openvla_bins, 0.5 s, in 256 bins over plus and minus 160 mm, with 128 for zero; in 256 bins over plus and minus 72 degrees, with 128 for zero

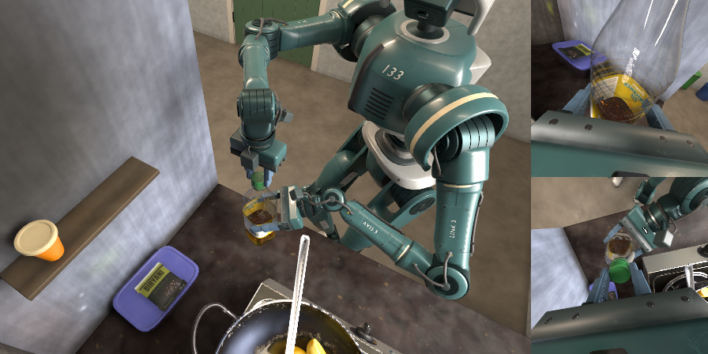R -15 0 744, 0 61 79, 87 39 -31, 35. L -23 100 872, -94 20 27, 0 -79 61, 81. Camera 896, 2 -61 -79

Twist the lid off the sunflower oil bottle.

129 123 122 128 124 122 64 128 128 128 128 128 128 170
